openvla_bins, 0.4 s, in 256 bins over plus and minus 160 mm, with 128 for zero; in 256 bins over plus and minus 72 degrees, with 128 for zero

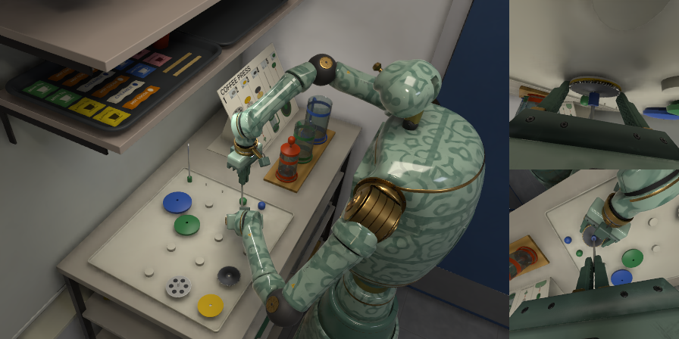R -33 30 1404, -6 73 68, -61 51 -61, 5. L -42 168 1530, -11 5 99, -99 0 -11, 86. Base. Camera 1165, 6 -75 -66

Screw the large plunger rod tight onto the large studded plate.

128 128 128 124 181 176 0 128 128 128 128 128 128 193 128 128 128
